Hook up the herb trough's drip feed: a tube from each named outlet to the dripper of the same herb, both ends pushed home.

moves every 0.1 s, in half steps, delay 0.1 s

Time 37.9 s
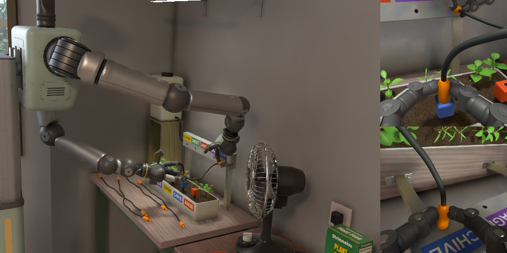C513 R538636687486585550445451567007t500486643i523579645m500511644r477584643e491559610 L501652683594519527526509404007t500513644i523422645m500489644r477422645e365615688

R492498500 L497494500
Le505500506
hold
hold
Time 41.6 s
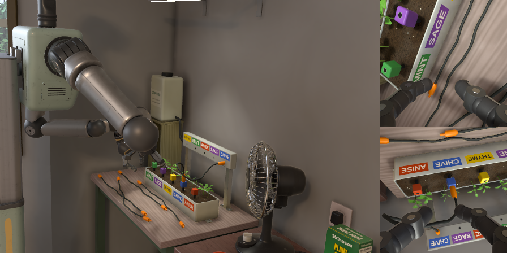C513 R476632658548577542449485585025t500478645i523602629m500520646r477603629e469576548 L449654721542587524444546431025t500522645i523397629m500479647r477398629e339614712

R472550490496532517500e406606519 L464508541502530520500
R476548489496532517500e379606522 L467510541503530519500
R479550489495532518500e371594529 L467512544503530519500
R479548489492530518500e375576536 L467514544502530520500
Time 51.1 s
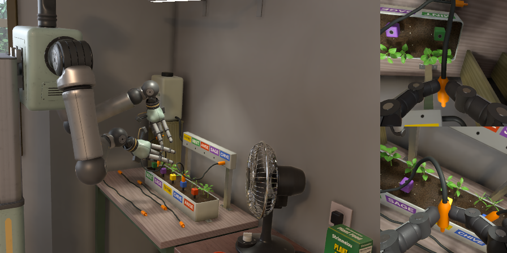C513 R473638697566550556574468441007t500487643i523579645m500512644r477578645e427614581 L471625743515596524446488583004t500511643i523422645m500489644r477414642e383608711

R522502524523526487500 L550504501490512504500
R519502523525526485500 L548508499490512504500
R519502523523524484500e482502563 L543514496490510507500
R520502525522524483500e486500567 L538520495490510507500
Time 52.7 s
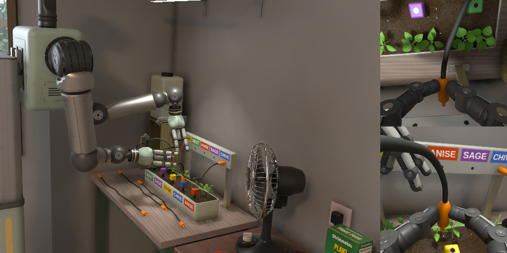C513 R485639708593511535537485408007t500487643i523579645m500512644r477578645e415615611 L492635741508600503464500593004t500511643i523422645m500489644r477413642e404596711

hold
R500504494 L500498508500498500500
R503512489 L502498517500496500500
R506520483503500500500 L504500528500492500500
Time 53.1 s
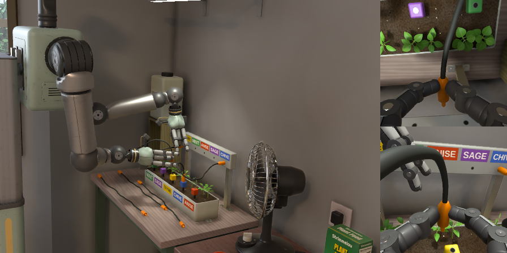C513 R485640708593511535537485408007t500487643i523579645m500512644r477578645e415615611 L492635741508600503463500593004t500511643i523422645m500489644r477413642e404596711

R508524482 L506500536500490500500
R506520483 L506498533500492500500
R502514487 L503498521500496500500
R500508492 L501498510501498499500t500475486i500501500m500539472
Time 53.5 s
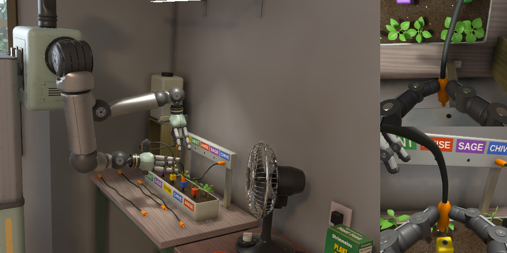C513 R487644705593510536537486408007t500487643i523579645m500512644r477578645e415615609 L494635748508600504458500591004t500511643i523422645m500489644r477413642e406593715

hold
hold
hold
hold
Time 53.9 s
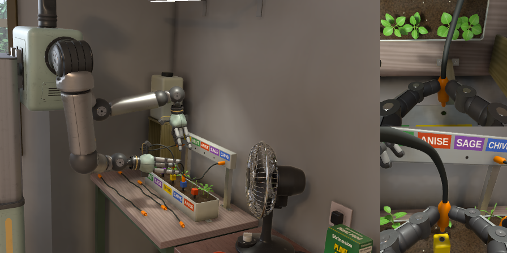C513 R487646704593510535537486408007t500487643i523579645m500512644r477578645e415615609 L494635750508600504457500590004t500511643i523423645m500489644r477413642e406593716

R497512497 L508496503500498500500
R497524497 L517496509
R501522499 L517498509
R506514500501500501500 L511502506
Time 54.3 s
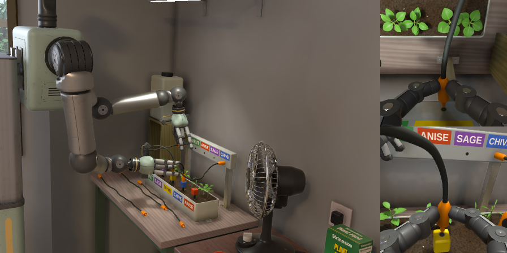C513 R487648704593510535537486408007t500487643i523579645m500512644r477578645e415615610 L496635751508600504456500590004t500511643i523423645m500489644r477413642e408591718

R501510499 L508500503
R497508497 L508496503
R497506497
hold
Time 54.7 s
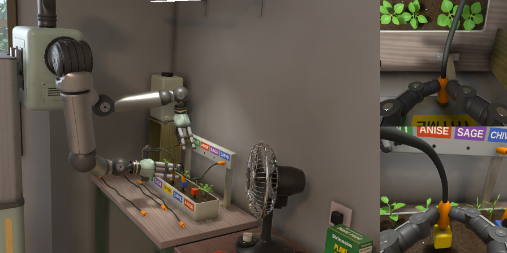C513 R487651704593510536537487408007t500487643i523579645m500512644r477578645e414615611 L498635752508600504456500590004t500511643i523423645m500489644r477413642e410588719

L500498500
hold
hold
hold
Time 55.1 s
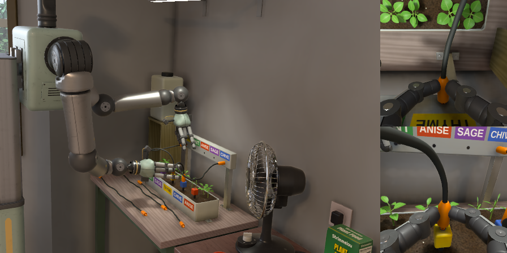C513 R487651704593510535537487408007t500487643i523579645m500512644r477578645e414615611 L498635752508600504456500590004t500511643i523423645m500489644r477413642e410588719

hold
R497506497499500501500 L504498502
R497510497 L510498505500500497500
R499514496499500501500 L513496505
R499516496498500504500 L517496506502500496500
R499520496 L518498508
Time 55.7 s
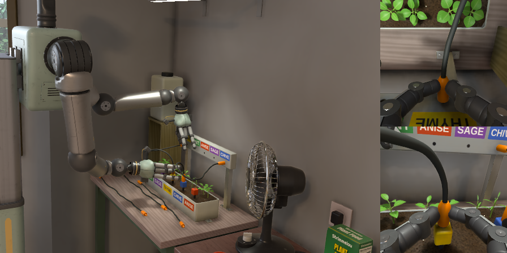C513 R487652704593511536537486408007t500487643i523579645m500512644r477578645e414615611 L499635753509600504457500590004t500511643i523423645m500489644r477413642e411587720

R502524496 L515500508
L515500508
R503516497t500523487i500499500e506498503 L515500508t500474484m500538474
hold
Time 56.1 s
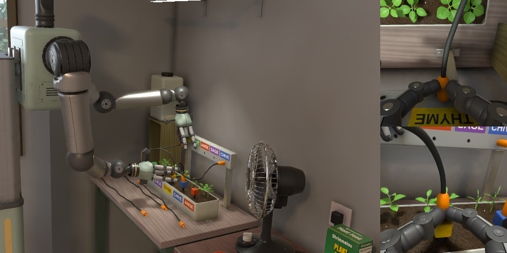C513 R486654703593512536537487408000t500493641i523579645m500509644r477578645e414615612 L500635753509599504457500590003t500511643i523423645m500490644r477413641e412586721

hold
hold
hold
hold
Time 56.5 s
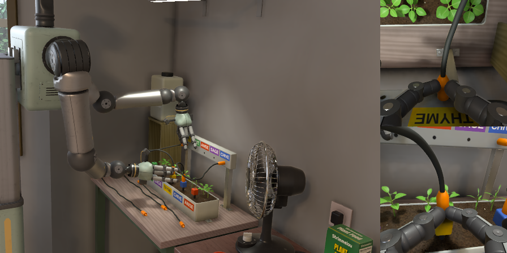C513 R486654703593512536537487408000t500493641i523578645m500509644r477578645e414615612 L500635753509599504458500591003t500510643i523423645m500489644r477413641e412585721

hold
hold
L518498508501494499500
L522496509
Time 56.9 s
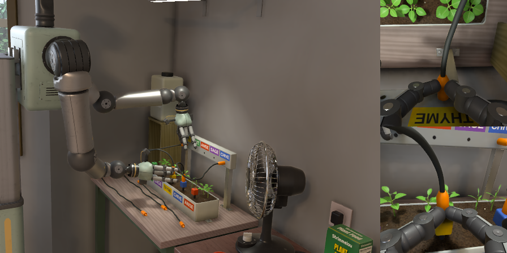C513 R486654703593512536537487408000t500493641i523578645m500509644r477578645e414615612 L500635753509599504458500591003t500510643i523423645m500489644r477413641e412585721

L522498509499492499500
Lt500479488
hold
hold
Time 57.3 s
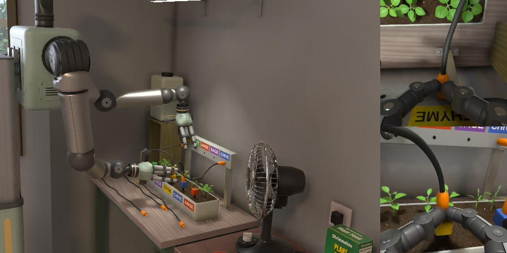C513 R486654703593512536537487408000t500493641i523578645m500509644r477578645e414615612 L500634753508600505458499591000t500506641i523423645m500490645r477413642e413584721

hold
hold
R504504499 L513500505497494497500
R499500499500500500500m500465475 L507500502499496499500
R499498499t500513493i500506497m500473484r500506497 L500498497
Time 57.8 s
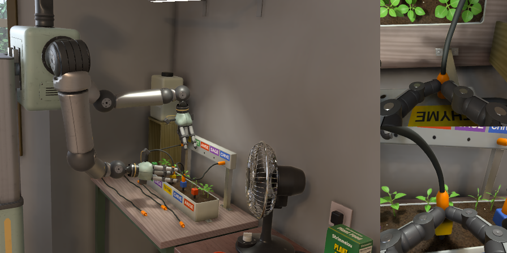C513 R486654703593512536537487408000t500493641i523578645m500508644r477578645e414615612 L500634754509599505459499591000t500506641i523423645m500490645r477413642e412585721

R499498499500502500500t500499500i500514492m500493496r500516490 L495498494499498499500
Rt500488503i500518489m500509502r500517489
Rt500486504i500516489m500511503r500513491 L495500494
Rt500485504i500513491m500513503r500510493
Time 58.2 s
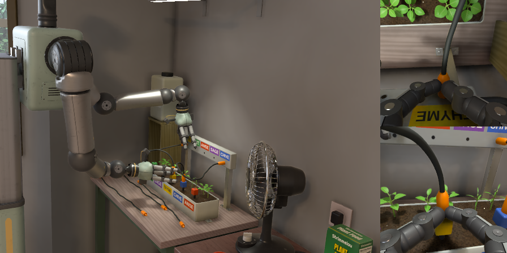C513 R486654703593512535536488408001t500491642i523590638m500509644r477590638e413615612 L500634754509599506459498591000t500506641i523423645m500490645r477414642e411587720

Rt500492502m500506501
Rt500497500m500501500r500505496
R497496497t500501500r500503497
R501490499t500501500
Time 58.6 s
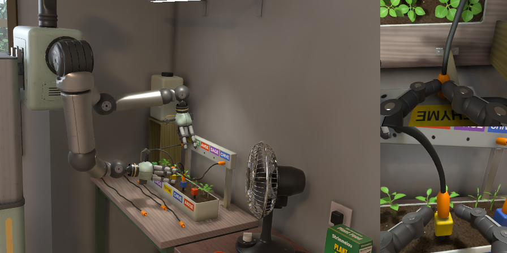C513 R486654703593512535536488408024t500478645i523602630m500520647r477600631e413615612 L500634753509599506459499591000t500507641i523423645m500491645r477414642e411587720

R507486499
R509484498
R507484496500498500500
hold
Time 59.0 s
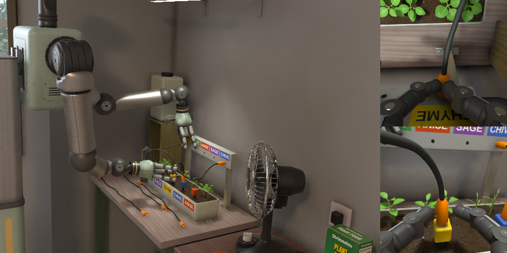C513 R487652703593512535536488408022t500479645i523602629m500519647r477602629e414615611 L500634753509599506459499591000t500507641i523423645m500491645r477414642e411587720

R500496497
R499498499
hold
R499496499499500499500t500502500m500498500
R500496500492500494500t500503499m500496499r500500501 L497500497
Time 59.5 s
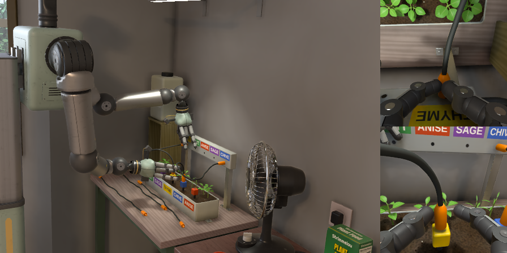C513 R488651703593512536537487408022t500479645i523602629m500519647r477602629e415615609 L500634753509599506459499591000t500507641i523423645m500491645r477414642e410587720

R500498500483500491500t500508497i500496503m500489496r500498502 Lt500479487r500498499
R501498501481500491500t500502499i500500499m500498499r500500501 L499498499t500486492i500493497m500528482r500491493
R501498501482500489500t500500501i500501499m500502501 L499498499500500500500t500501500i500484491m500508495r500485489
R501498501489500494500t500498501m500505502 Lt500512503i500484491m500493501r500490492
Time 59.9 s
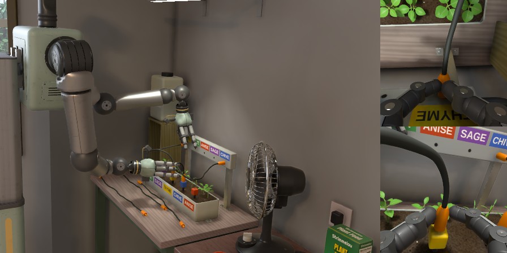C513 R488651704593510534536474410013t500483644i523600630m500514645r477602630e416615611 L500634753509599505459499591000t500507641i523419644m500491645r477410639e411587720

R500498500496500498500t500498501 Lt500514504i500487491m500490502r500491492
R499498499m500501501 Lt500515504i500488491m500488503r500495495
Rt500501500m500499500 Lt500508502i500491493m500494501
Rt500505500m500495500 L497498497t500502500m500499500
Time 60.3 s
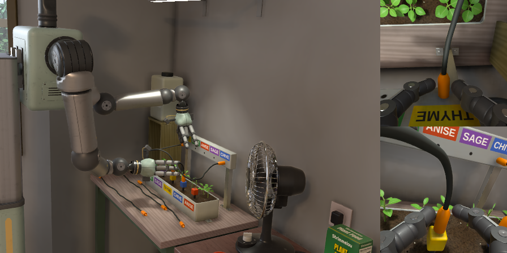C513 R488651704594510534535470411018t500481645i523603629m500517647r477603629e416614612 L500634753509599505459499591020t500520645i523401632m500482646r477399630e411587720

Rm500495500 Lt500499500r500499500
Rt500505500m500495500
Rt500501499m500498499
Rt500512495i500497503m500481491r500497503
